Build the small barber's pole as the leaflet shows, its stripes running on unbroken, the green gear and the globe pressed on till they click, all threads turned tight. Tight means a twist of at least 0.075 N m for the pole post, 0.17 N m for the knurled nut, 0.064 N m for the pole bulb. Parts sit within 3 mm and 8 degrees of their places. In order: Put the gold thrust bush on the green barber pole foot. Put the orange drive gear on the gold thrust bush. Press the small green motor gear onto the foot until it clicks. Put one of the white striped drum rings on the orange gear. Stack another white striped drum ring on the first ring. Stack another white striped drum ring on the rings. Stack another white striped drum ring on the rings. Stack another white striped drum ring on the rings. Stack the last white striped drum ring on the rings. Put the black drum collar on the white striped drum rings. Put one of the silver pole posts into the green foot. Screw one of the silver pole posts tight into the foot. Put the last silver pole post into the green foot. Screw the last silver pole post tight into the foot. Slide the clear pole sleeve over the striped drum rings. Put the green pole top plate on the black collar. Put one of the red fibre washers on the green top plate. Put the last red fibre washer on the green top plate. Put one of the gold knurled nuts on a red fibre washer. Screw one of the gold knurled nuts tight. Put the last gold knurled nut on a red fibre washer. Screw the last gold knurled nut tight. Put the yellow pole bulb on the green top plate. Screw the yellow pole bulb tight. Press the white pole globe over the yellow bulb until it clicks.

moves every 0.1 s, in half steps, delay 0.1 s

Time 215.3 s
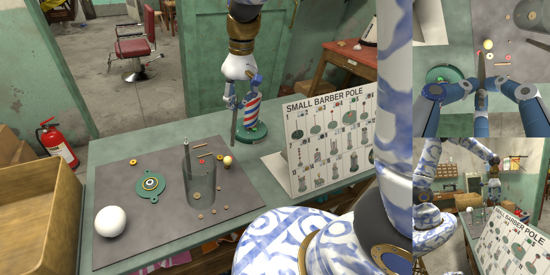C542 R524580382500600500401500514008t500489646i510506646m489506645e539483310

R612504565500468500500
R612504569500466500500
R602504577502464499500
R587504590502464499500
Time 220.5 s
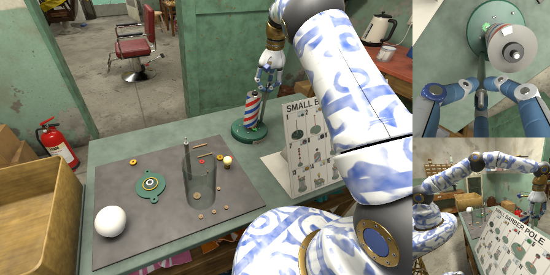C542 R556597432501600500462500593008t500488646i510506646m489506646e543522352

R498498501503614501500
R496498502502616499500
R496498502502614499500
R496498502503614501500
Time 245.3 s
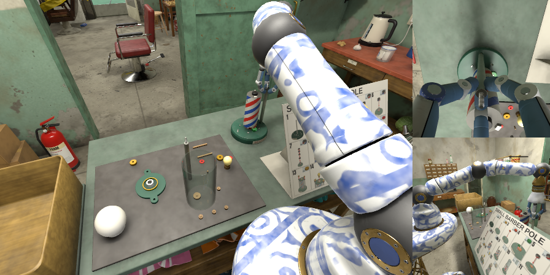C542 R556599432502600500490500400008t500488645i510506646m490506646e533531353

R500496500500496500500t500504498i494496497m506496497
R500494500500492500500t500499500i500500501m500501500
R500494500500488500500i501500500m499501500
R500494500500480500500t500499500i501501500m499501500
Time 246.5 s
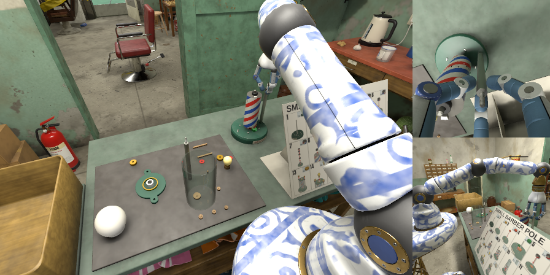C542 R555598432502600501596498473017t500484646i515508646m486508647e536527352

R502500499498386501500
R502500499497388499500
R499500498497386499500
R500498500497386499500e511494499
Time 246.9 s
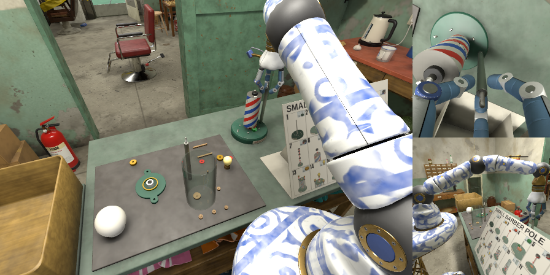C542 R556598432501600501584498555019t500482647i516508646m485509647e539524352

R500498500498386501500
R500500500498386501500
R502500499497386499500
R500500500497386499500
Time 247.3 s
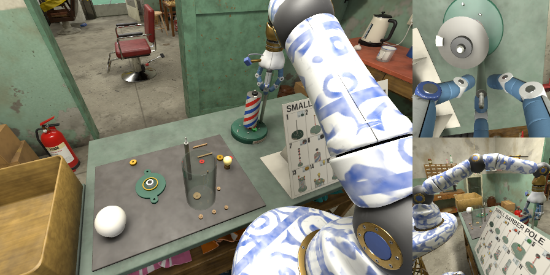C542 R556598432501600501514499599019t500482647i516508646m485509647e542522352

R500500500497386499500
R500500500498386501500e512496501
R500500500498386501500
R500500500497386499500
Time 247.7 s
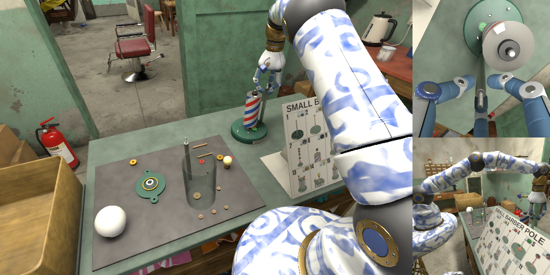C542 R556598432501600500434500575019t500482647i516508646m485509647e546521352

R500500500497386499500
R500500500498386501500
R500500500498386501500
R500500500497386499500
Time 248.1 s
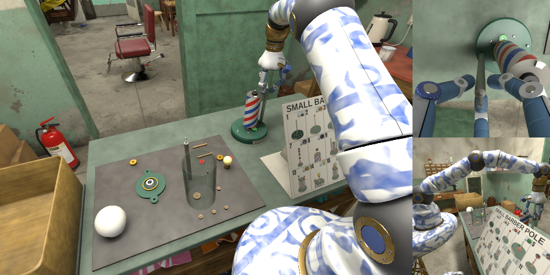C542 R556598432501600500400501500019t500482647i516508646m485509647e550520352

R500500500497388499500
R500500500498386501500e511496499
R500498500498386501500
R498500501498392501500
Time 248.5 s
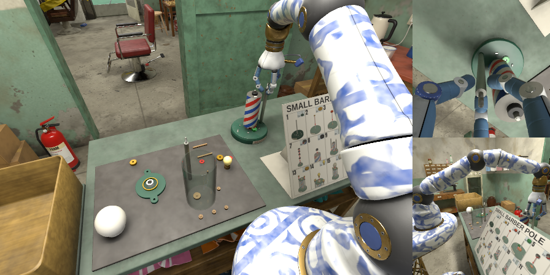C542 R556598432501600500434501425019t500482647i516508646m485509647e553520352

R500500500500434500500
R500500500500476500500
hold
hold
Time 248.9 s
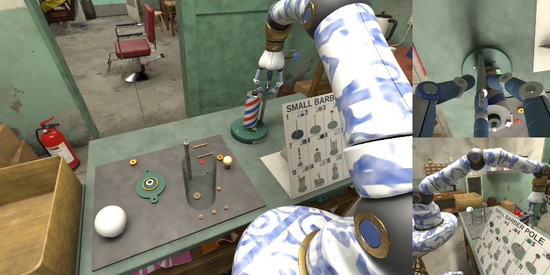C542 R556598432502600500469500405019t500482647i516508646m485509647e554520352

R500498500500508500500t500503500i498499500m502499500
R500498500500516500500t500505500i496498500m504498500
R500500500500532500500t500505500
R500500500502550499500t500504500i496498500m505498500
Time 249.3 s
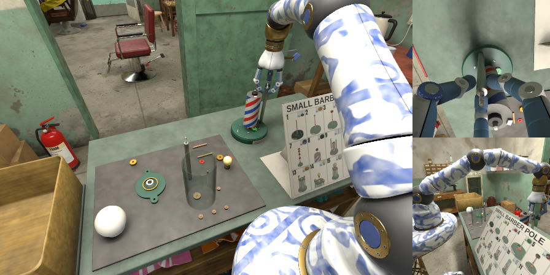C542 R556598432501600500461500408014t500485647i514507647m487508647e553520352

R499500498502578499500t500503498i497499498m503498498
R499500498503600501500t500507496i491495495m508495495
R502500499503610501500t500511494i486493492m512493492
R501498497502610499500t500512494i486493492
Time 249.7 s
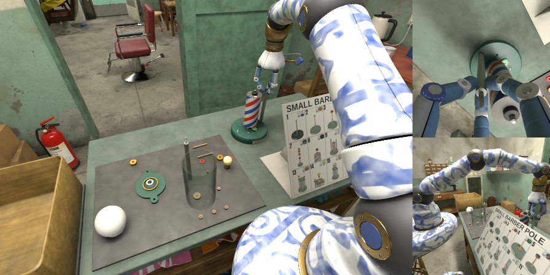C542 R556598432501600500415501447009t500487646i512506646m490506645e551520352

R499498498500592500500t500511494m511493493
R499498498500572500500
R499496498502564499500i488493493e484502500
R499496498502564499500
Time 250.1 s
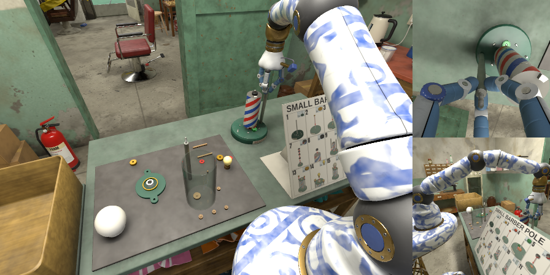C542 R556598432501600500400501510008t500487646i511506646m490506645e548521352

R499496498501562502500
R499496498501562502500
R499496498502562499500
R499496498502562499500
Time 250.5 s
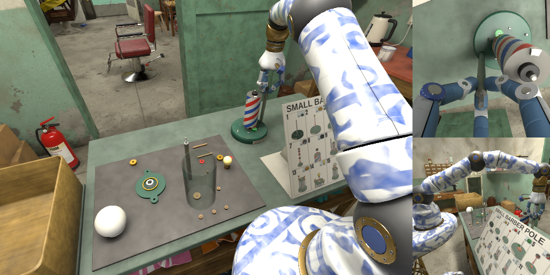C542 R556598432501600500416501554008t500487646i511506646m490506645e546521352

R499496498500562500500
R499496498501562502500
R499496498503562501500
R498496496502562499500
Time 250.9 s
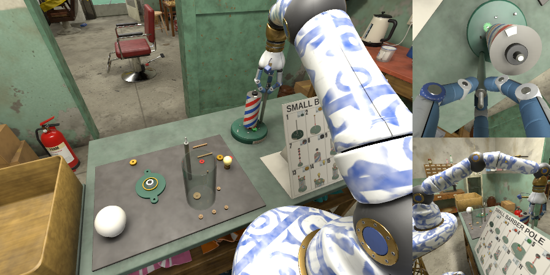C542 R556598432501600500449500586008t500487646i511506646m490506645e545521352

R499496498500564500500
R497496499500562500500i489492493
R497496499502562499500e484506500
R497496499502564499500
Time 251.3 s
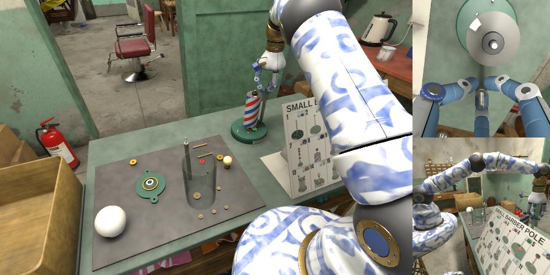C542 R556598432501600500493500600009t500488646i512505646m490507645e542523352

R497496499503564501500
R499496498501562502500i487494493m510489493
R497496499500562500500
R498496501502562499500i486496492m509487492
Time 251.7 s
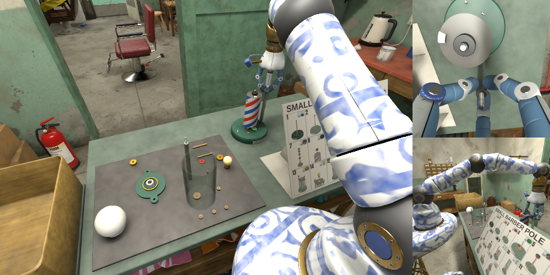C542 R556598432501600500540499592008t500488645i512503646m491509646e541524352

R500496500502562499500t500508496i489499494m507487494
R501496497503562501500t500509495i488500494m508485492
R499496498503562501500t500508496i489502495m506485493
R499498498500494500500t500509496i488502495m507483492
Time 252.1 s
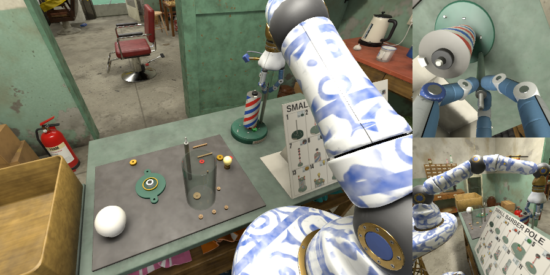C542 R556598432501600501577499564008t500488645i511502645m492511646e539524352

Ri488503495m505482493
hold
Rt500509495i488503495m506482492
hold
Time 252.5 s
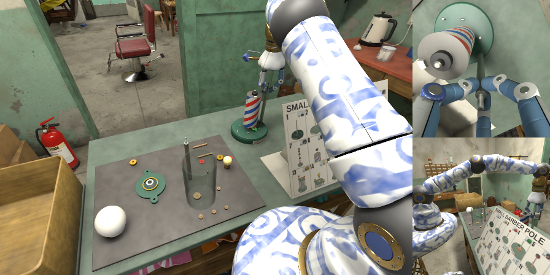C542 R555598432501600501572499570008t500489645i510504645m490510646e540524352

Rt500508496i491501496m506484493
Rt500503499i496501499m503494498
Rt500499500i500499500m500501500
R501496497t500499500i501500500m499500500
R502498499t500498500i501501500m498500500
Rt500498500i501501500m498500500
R502498499t500495500i503503500m496501500
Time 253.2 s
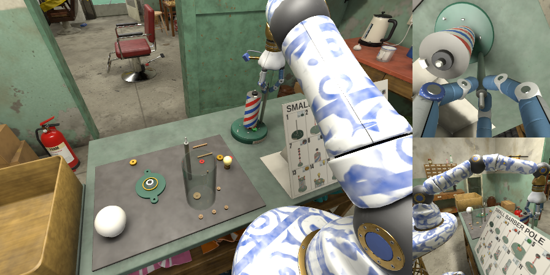C542 R556598432501600501572499570013t500486646i512505645m489512646e540524352

R502488499t500489500i510508500m490503500
R500474500t500486501i513510501m487504500
R500452500m489503500
R499432498i506504501m493501500
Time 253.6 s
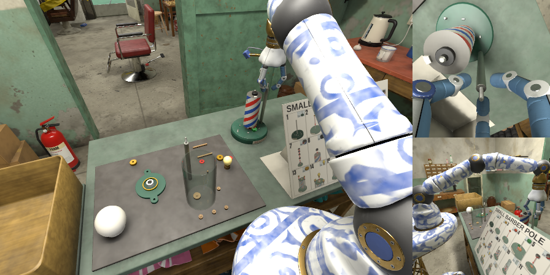C542 R556592432501600501571499570038t500473647i523513646m478515646e540522352

R482436483500496500500
R459452461498492501500t500499500
R433476438498490501500
R417496422500488500500e433434429
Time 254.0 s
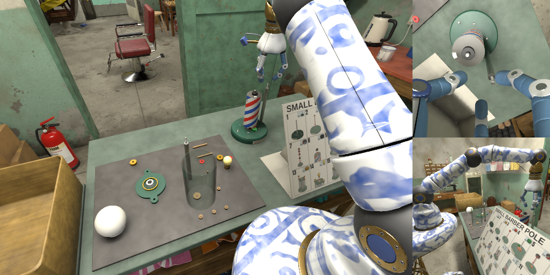C542 R548582424501600501568499573042t500471647i525514646m475515646e535512344

R411506414500488500500e433440422
R411508414497488499500
R409508415497488499500
R410508417498490501500
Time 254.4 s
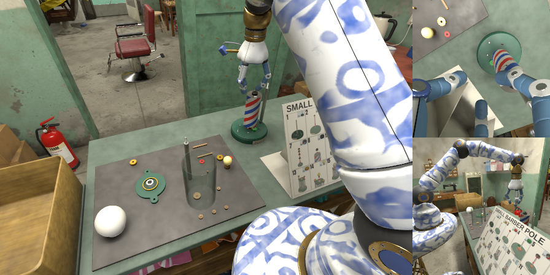C542 R528584405501600501561499579042t500471647i525514646m474515646e523500326

R409508415498490501500
R409508415498488501500
R410508417498488501500
R412508416497488499500
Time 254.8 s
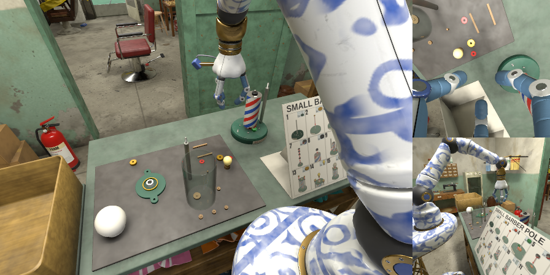C542 R509586387500600501554499584042t500471647i525514646m474515646e519492311

R409508415497488499500e480486441
R410508417498488501500e480490445
R414510419498490501500
R421510424498490501500
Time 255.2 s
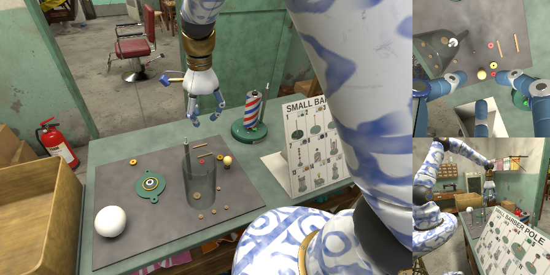C542 R490588368501600501546499589042t500471647i525514646m474515646e515489299

R446516450
R477520478
R496514497
R501506502
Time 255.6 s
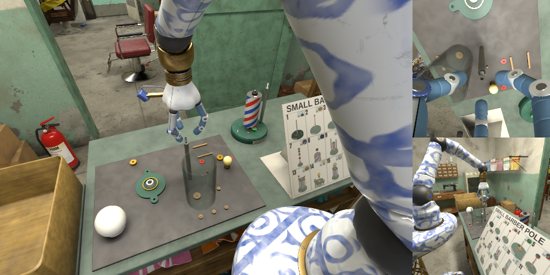C542 R483591361501600500544500590042t500471647i525514646m474515646e513490296

hold
hold
R501512502t500502500i499499500m501499500
R501528502t500505500i496498500m504498500
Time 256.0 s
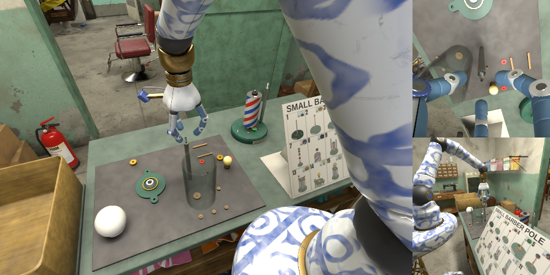C542 R483592361500600500544500590042t500471647i525514646m475515646e512490296

R498540501t500505500
R500544500t500501500i499500500m501499500
R502538499t500504498i495497498m505497498
R500526500t500501500i499499500m502499500
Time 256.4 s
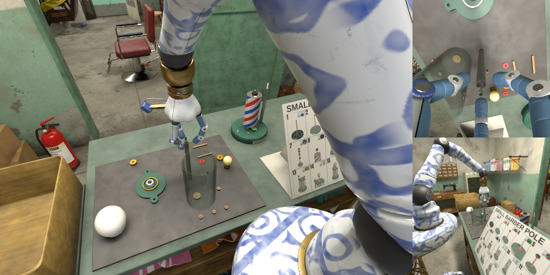C542 R483601361500600500544500590034t500475646i522513646m478513646e509493299

R500514500t500504499i495497499m505497499
Rt500507498i491495497m508495497
Rt500499501i501501501m499500501
Rt500497501
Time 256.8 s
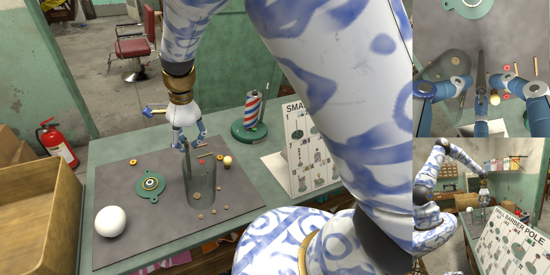C542 R483603361500600500544500590020t500481645i515509644m484509644e509494299

Rt500499502i502501502m498501502
Rt500507501i494496501m506497501
R500500500t500512500i490494500m510494500
Rt500503499i496498499m504498499
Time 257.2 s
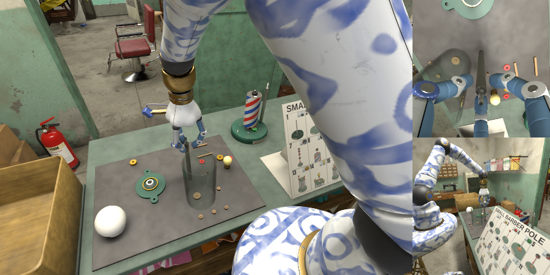C542 R483603361500600500544500590017t500484647i515508647m485508647e509494299

Rt500508496i490494495m510494495
Rt500503500i497498500m504498500
R500500500t500506499i494497498m506497498
Rt500510495i488493493m512493493
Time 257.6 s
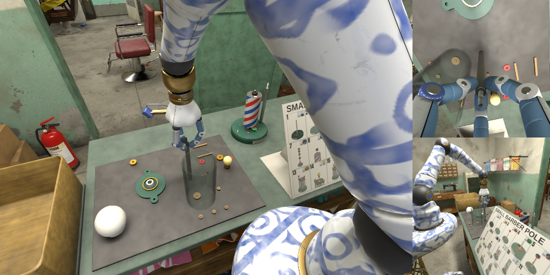C542 R483603361500600500544500590010t500487647i511506647m489506647e509494299

Rt500515491i481489487m518489487
R501498502500498500500t500514492
R501478502500490500500m517490489
R506458508500476500500
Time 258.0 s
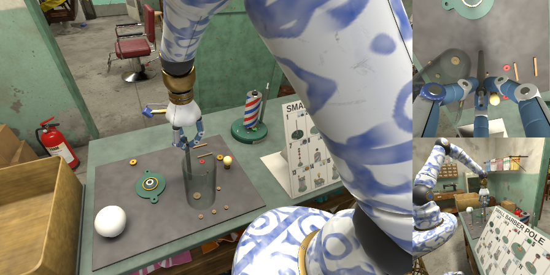C542 R483601361500600500541500591008t500488646i510506646m490506646e509493299

R529448532500452500500
R552448563500428500500
R569466586500414500500
R578484595500412500500
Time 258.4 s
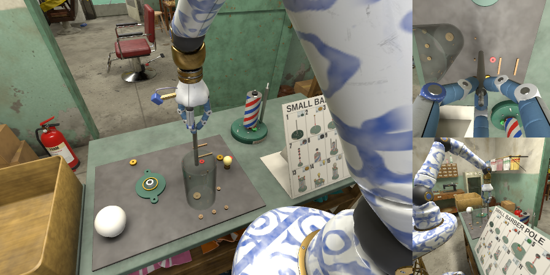C542 R492592373500600500494500600008t500488646i510506646m490506646e518490306

R582492599499412498500
R583492601499410498500e530524573
R581492602500410500500e532530573
R581492602500410500500
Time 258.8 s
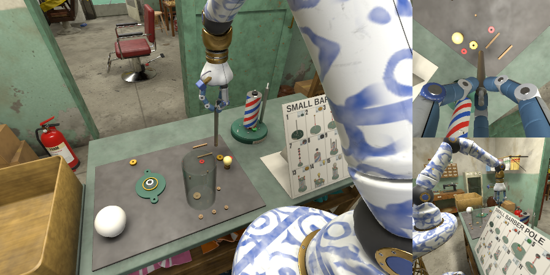C542 R509590395500600500434500575008t500488646i510506646m490506646e524496322

R583494601500410500500
R580494595501414502500
R564498577501430502500
R545502555503450501500
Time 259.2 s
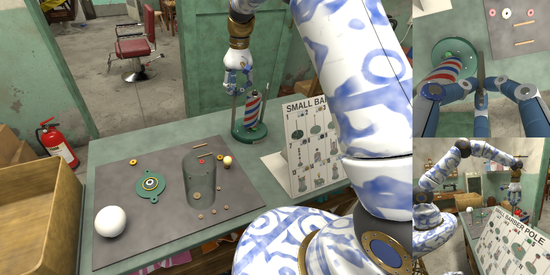C542 R526589416500600499403500524008t500488646i510506646m490506646e535505338

R522502529502472499500
R508500511502488499500
hold
hold
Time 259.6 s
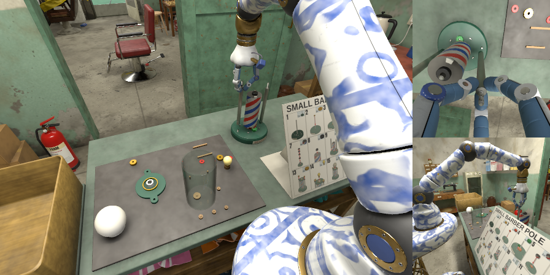C542 R529589420500600500401500511008t500488646i510506646m490506646e537508341

hold
hold
hold
R499502498
R500506496
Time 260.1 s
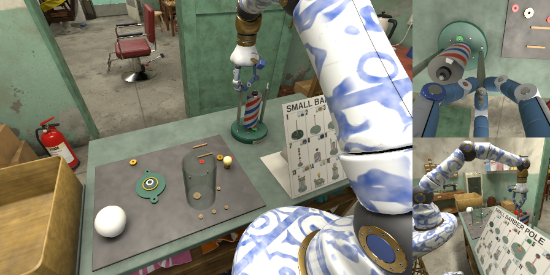C542 R529589420500600501401500511008t500488646i510506646m490506646e537507341

R502508495
R502510495
R502510495498500501500
R501508493
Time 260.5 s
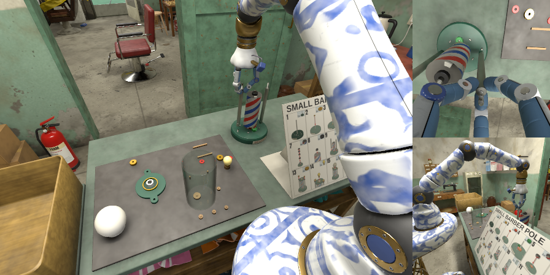C542 R529591419500600500401500511008t500488646i510506646m490506646e537507341

R502508495
R500508496
R499510498
R500510500
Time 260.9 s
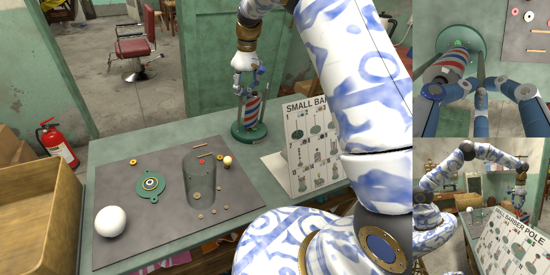C542 R529593418500600500401500511008t500488646i510506646m490506646e537507340

R502510499
R502510499
R500510500
R500510500
